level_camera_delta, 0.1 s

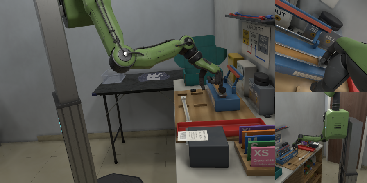R 284 354 1014, 1 100 0, 92 -1 -40, 36, tips 15 12 124, 16 81 126, 7 44 74, -10 40 66. Base. Camera 1317, -4 31 95, 99 12 0

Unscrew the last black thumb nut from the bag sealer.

R488500489500505500499t500501500i499499500m500500500r500500499 B500500500
